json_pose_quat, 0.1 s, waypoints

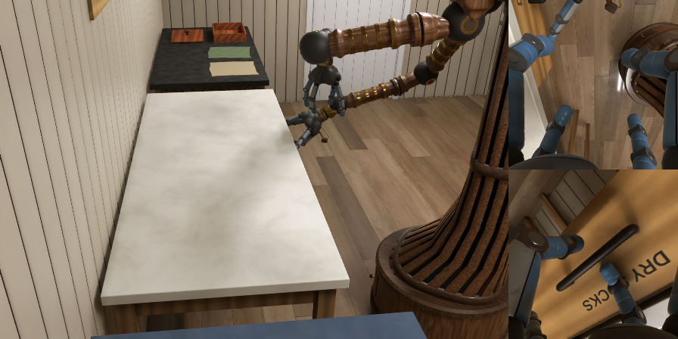R 799 -34 680, 68 48 -55, 45 32 84, 36, tips 0 -30 179, 143 0 160, 0 26 177, -146 0 158. L 606 29 899, 0 0 -100, -17 -99 0, 99, tips 0 60 179, 77 0 185, 0 -59 179, -95 0 185. Base. Camera -152 1955 1689, 43 -77 -47, -87 -49 0
{"right": {"position": [0.799, -0.034, 0.680], "rotation": [0.217, 0.405, 0.782, 0.422], "gripper": 0.036, "thumb": [0.000, -0.030, 0.179], "index": [0.143, 0.000, 0.160], "middle": [0.000, 0.026, 0.177], "ring": [-0.146, 0.000, 0.158]}, "left": {"position": [0.606, 0.029, 0.899], "rotation": [0.000, -0.996, 0.086, -0.001], "gripper": 0.099, "thumb": [0.000, 0.060, 0.179], "index": [0.077, 0.000, 0.185], "middle": [0.000, -0.059, 0.179], "ring": [-0.095, 0.000, 0.185]}, "base": [0.000, 0.000, 0.000]}

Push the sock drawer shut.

{"right": {"position": [0.781, -0.044, 0.690], "rotation": [0.211, 0.407, 0.787, 0.413], "gripper": 0.052, "index": [0.147, 0.000, 0.157], "middle": [0.000, 0.043, 0.184]}, "left": {"position": [0.607, 0.029, 0.898], "ring": [-0.096, 0.000, 0.185]}, "base": [0.000, 0.000, 0.001]}
